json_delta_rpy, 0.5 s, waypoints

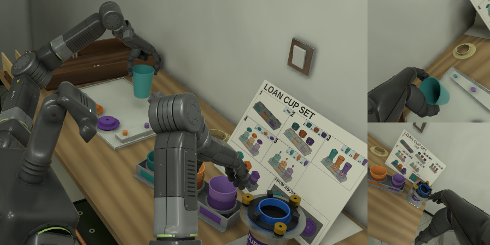R 395 -311 1123, 0 0 -100, 100 0 0, 96, tips 15 -12 123, 21 106 124, 4 106 125, -13 107 122, -28 104 102. L 605 413 1011, 0 0 -100, -100 9 0, 66, tips 15 -7 124, 24 -88 126, 6 -88 125, -10 -41 57, -22 -41 52. Base. Camera -106 -975 1759, 46 72 -51, 86 -50 8

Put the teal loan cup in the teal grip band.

{"right": {"position": {"x": -0.2, "y": 0.1, "z": -0.1}, "rotation": {"roll": 0.0, "pitch": -0.1, "yaw": 0.0}}, "left": {"position": {"x": -35.1, "y": -117.4, "z": 18.2}, "rotation": {"roll": 0.0, "pitch": 0.3, "yaw": -0.1}, "grip": 0.54, "thumb": {"thumb_x": 0.8, "thumb_y": -14.1, "thumb_z": -0.1}, "index": {"index_x": -0.2, "index_y": 5.1, "index_z": 0.1}, "middle": {"middle_x": 0.1, "middle_y": 8.0, "middle_z": -0.9}, "ring": {"ring_x": -0.1, "ring_y": -0.1, "ring_z": 0.1}, "little": {"little_x": 0.5, "little_y": 0.4, "little_z": 0.3}}, "base": {"forward": -0.1, "left": 0.3, "turn_left": 0.0}}
